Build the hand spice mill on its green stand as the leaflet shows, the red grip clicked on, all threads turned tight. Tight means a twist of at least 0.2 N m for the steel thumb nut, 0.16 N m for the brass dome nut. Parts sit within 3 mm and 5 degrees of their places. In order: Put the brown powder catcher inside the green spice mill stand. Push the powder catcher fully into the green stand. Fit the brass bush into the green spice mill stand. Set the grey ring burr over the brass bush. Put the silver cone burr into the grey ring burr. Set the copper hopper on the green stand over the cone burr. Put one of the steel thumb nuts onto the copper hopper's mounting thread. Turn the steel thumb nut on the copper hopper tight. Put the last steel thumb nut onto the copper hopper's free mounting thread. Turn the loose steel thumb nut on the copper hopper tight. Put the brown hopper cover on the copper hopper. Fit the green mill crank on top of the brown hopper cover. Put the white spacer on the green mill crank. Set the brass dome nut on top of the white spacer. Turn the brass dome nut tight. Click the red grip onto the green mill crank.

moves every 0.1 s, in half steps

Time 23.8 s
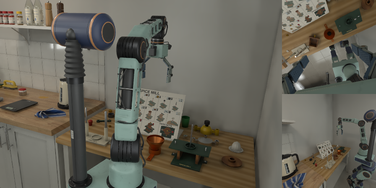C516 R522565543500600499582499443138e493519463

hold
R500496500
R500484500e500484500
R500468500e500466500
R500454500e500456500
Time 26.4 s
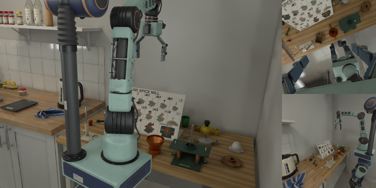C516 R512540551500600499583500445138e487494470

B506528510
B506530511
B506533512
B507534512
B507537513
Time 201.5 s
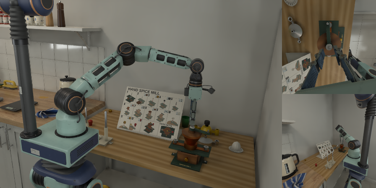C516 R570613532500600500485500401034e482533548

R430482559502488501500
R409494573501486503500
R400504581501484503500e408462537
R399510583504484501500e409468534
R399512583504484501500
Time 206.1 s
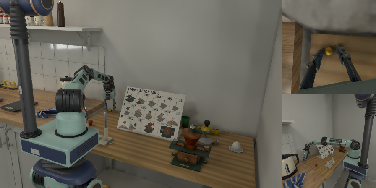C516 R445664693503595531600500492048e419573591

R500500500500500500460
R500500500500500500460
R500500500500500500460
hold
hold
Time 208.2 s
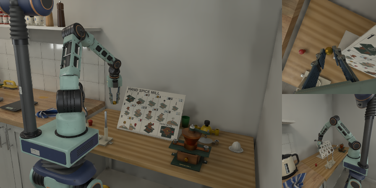C516 R461624632498597524596495528027e417511556

R574460394496484499500
R579464399496486499500
R586466404496486499500e537476457
R591470408498488499500e536484466
R595472407497490501500e540488473
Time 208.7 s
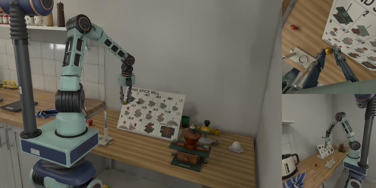C516 R482615605495597522591496541027e428501541

R599474410497490501500e542494480
R599476414500492500500e544500489
R601478417500492500500
R598480418499492502500
R602480420501494503500
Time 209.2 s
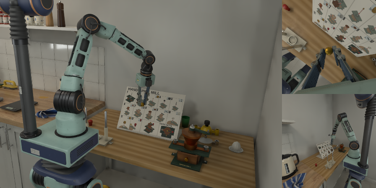C516 R509608580491597521587498549027e441502538

R601482421501494503500
R599482421501494503500e566526509
R602482420502496501500e573532507
R601482421502496501500
R604482420501494503500
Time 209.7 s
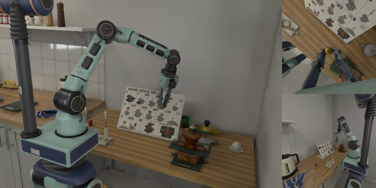C516 R536603558487597522584499554027e462510539

R603484422503494503500
R603488422503496503500
R601492423504496501500e596566462
R594496430504496501500e593572454
R581502438504496501500e582570449
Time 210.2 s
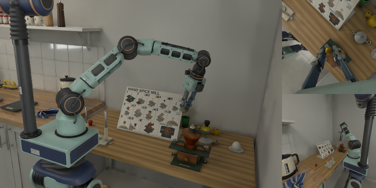C516 R563600537482595524582501558027e489527529

R557512455
R533518475503498499500
R515512492
hold
hold
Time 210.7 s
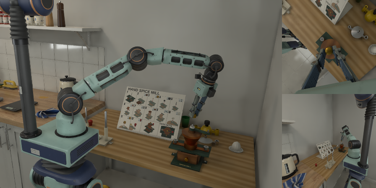C516 R572603530481595525580501559027e498536522

hold
R500518500
R500536500497500501500
R498542499
R500534500
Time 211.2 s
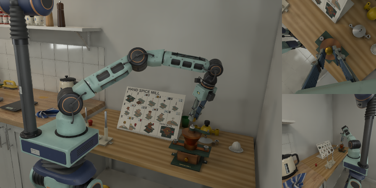C516 R572609530480595524580502559027e498537524

R500522500
R500516500
R500514500
R500512500
R500512500
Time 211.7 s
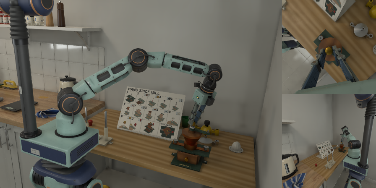C516 R572614530481595524580502559027e499538524

R500510500
R500506500
hold
hold
R500502500500500500517
hold
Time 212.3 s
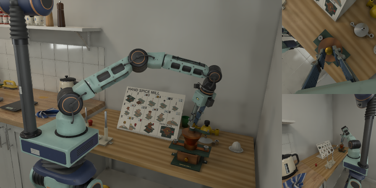C516 R572615530481595524580501559027e499538524

hold
hold
hold
hold
R500498500497490495500
R497496501493470483500
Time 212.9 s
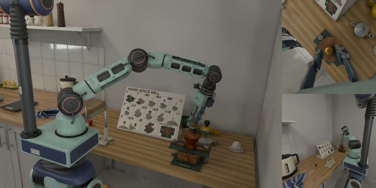C516 R572616530481596523579501562044e498538525

R496496505487450475500e459462541
R496496505481436469500
R496498505480436472500
R497498503481450479500
R500500500487470487500
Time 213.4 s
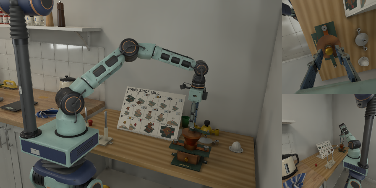C516 R571615531498600502537499593044e487527535

R500500500495488496500
hold
R500500500500500500500
hold
hold
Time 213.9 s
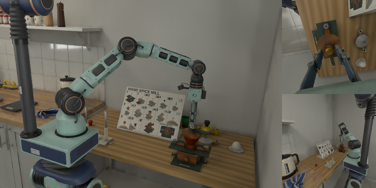C516 R571615531500600500532500595044e485526536

R500504500
R503506499500500500460
R500506500500500500460
R500502500500500500460
R500500500500500500463
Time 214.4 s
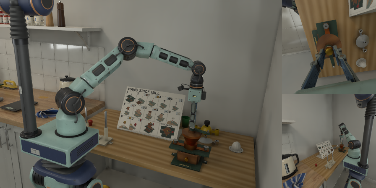C516 R571616531500600500532500595027e485527536

hold
hold
R500500500500508500500e499506508
R500500500500548500500e499510516
R500500500500592500500
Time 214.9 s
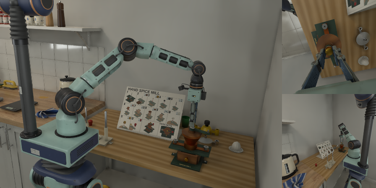C516 R571616531500600500546500589026e485528538

R501500498500612500500
R501500498502616501500e500518525
R501500498500616500500
R501500498500614500500
R500500500500614500500e500520521
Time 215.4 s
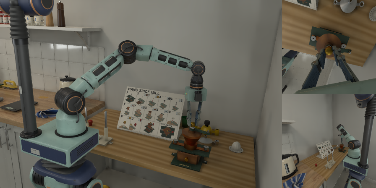C516 R571616531500600500599500512026e485532544

R500500500499614502500
R500500500499614502500e501524521
R500500500500616500500
R500500500500616500500
R503500499502614501500e505524516
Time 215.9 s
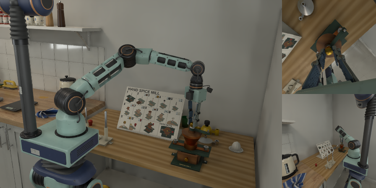C516 R571616531500600500547500412025e485537549

R503500499502614501500
R503500499500616500500
R503500499500614500500e504522514
R501500496502616501500
R501500496500616500500e505522512
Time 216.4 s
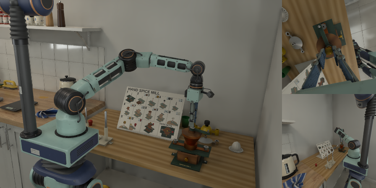C516 R571616532500600500454500411025e486543553

R501500496500616500500
R501500496500614500500e503522509
R501500496500614500500
R501500496500616500500e504518508
R500500494500616500500
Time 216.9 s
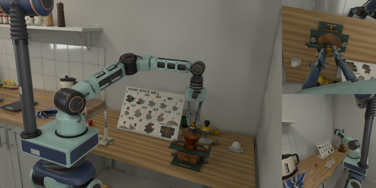C516 R571616532500600500401500511025e487549556

R500500494500616500500e504520508
R500500494500616500500
R499500496500616500500e506520506
R499500496502618501500
R499500496501616503500e506518502
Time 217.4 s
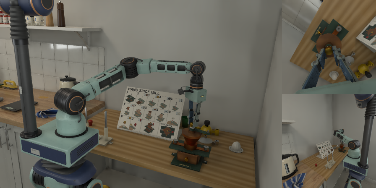C516 R571616532501600500464500593025e487553558

R499500496501608503500
R499500496499568502500
R499500496500524500500
hold
hold
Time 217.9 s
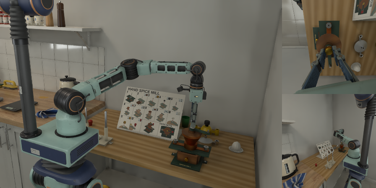C516 R571616532500600500515500599025e488555558

R499500497500500500518
hold
hold
hold
R500500500500492500500
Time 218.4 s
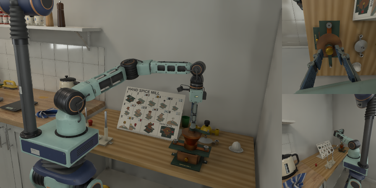C516 R571616531500600500516500599044e488555558

R500498500500452500500e501496498
R499496502500410500500
R499496502500392500500e497486495
R500498500500388500500
R500500500498390499500
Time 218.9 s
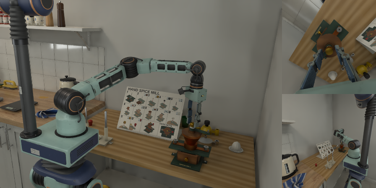C516 R571615531500600500442500582044e487552557

R500498500498390499500e497484495
R500500500500390500500
R502500501500386500500e498486493
R500500500500390500500
R497500501500390500500e496484494
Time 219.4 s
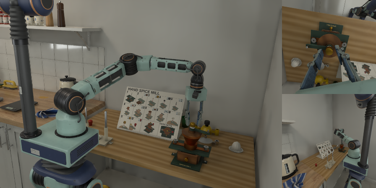C516 R571615531500600500401500490044e487548555

R500498500501388498500
R500500500500388500500
R500500500498390499500e499484491
R500500500500388500500
R500500500500390500500e497482489
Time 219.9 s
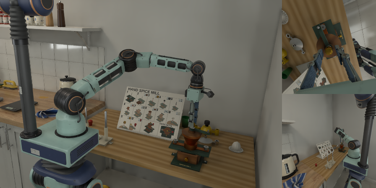C516 R571615532500600500460500408044e486542552

R501500498500388500500
R500500500500386500500e498482487
R500498500501388498500
R500500500501390498500
R500500500498390499500e499484485
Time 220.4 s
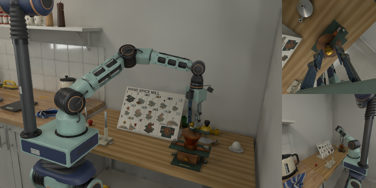C516 R571615531500600501560500420044e485536548

R500500500498390499500
R499500502500390500500e499484485
R500498500500390500500
R500500500500388500500
R500500500501390498500e498482480
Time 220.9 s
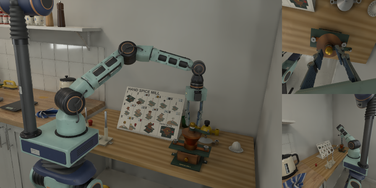C516 R571615531499600500599501513044e485532543

R500500500501396498500
R500498500500436500500
R500498500500478500500
R500500500
hold
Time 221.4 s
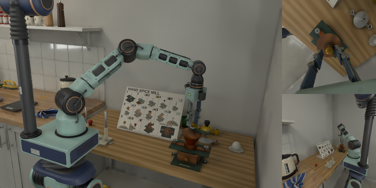C516 R571615531500600500580500560044e485529540

hold
R500504500
R500506500500500500460
R499504502500500500460
R500502500500500500460
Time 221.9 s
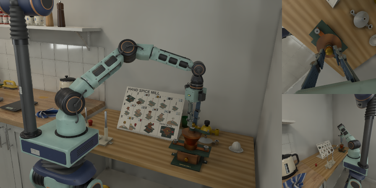C516 R571616531500600500580500559026e485530540

R500500500
hold
hold
R500500500500508500500
R500500500500548500500
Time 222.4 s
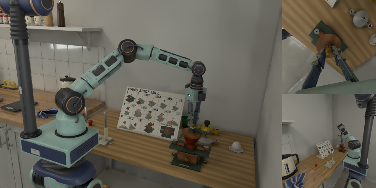C516 R571616531500600500584500554025e485530540

R500500500500590500500e499516523
R500500500499610502500
R500500500499610502500
R501500498500610500500e500518521
R501500498499610502500
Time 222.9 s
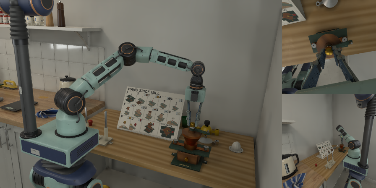C516 R571616531500600500590500456025e485534546

R501500498499612502500e502522520
R501500498500612500500
R500500500500610500500e503522518
R501500498502612501500
R501500498502610501500e504522514
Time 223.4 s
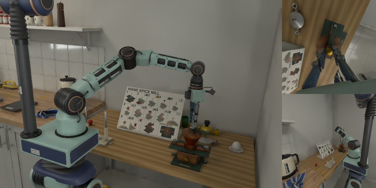C516 R571616531500600500517500401025e485540551

R501500498502612501500
R501500498500614500500
R501500498500612500500e505522512
R501500498502610501500
R501500498502612501500e503522509
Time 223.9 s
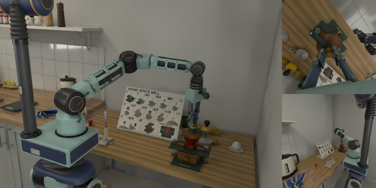C516 R571616532500600500423500437025e486545554

R501500498500614500500
R501500498500612500500
R501500498500610500500e503520509
R501500498500610500500
R501500498500612500500
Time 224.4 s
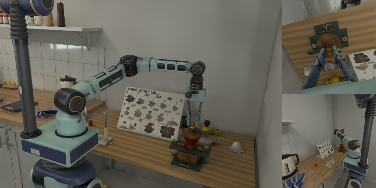C516 R571616532500600500412500547025e487550557

R501500498500610500500e504518506
R501500498500610500500
R501500498500612500500e505516504
R501500498502614501500
R501500498502606501500e505518504
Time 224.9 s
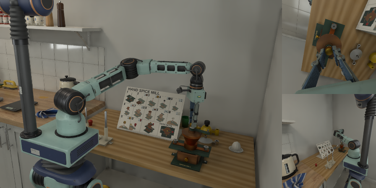C516 R571616532500600500496500600025e487554558

R501500498502566501500
R501500498500522500500
hold
hold
R501500498500500500518
hold
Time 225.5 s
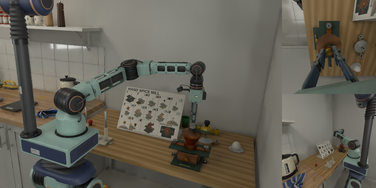C516 R571616532500600500515500599025e488556559

hold
hold
hold
hold
R499500502500474500500
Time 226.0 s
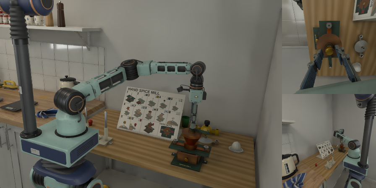C516 R571616531500600500513500599044e488556559

R499496502500430500500
R500494500500400500500e497486495
R501496498500390500500
R500500500500388500500
R500500500500388500500e497486495
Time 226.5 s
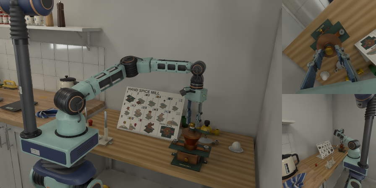C516 R571616532500600500426500567044e487551557

R498500499498390499500
R500500500498390499500e495486496
R500498500500388500500
R500500500500388500500e499482491
R500500500500390500500
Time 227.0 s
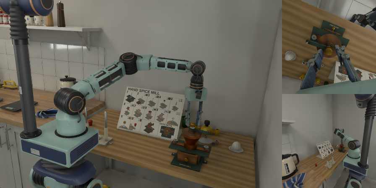C516 R571616531500600500405500469044e487547555

R500500500500388500500e496484492
R500500500500388500500
R500500500500390500500
R500498500500388500500e497482489
R500498500501388498500
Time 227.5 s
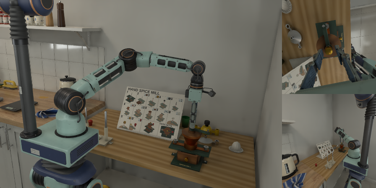C516 R571615531500600500480500402044e486542552

R499502502500390500500
R500500500498388499500e498482487
R500500500498388499500
R500498500500390500500e499482485
R501498498500388500500
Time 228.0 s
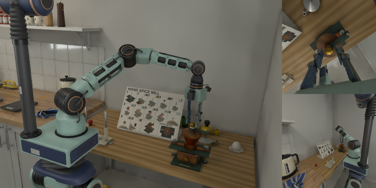C516 R571615531500600500575500434044e485537548

R501500498500390500500
R499500502500388500500e497482482
R500500500501390498500
R500500500501390498500e499484483
R500498500500386500500
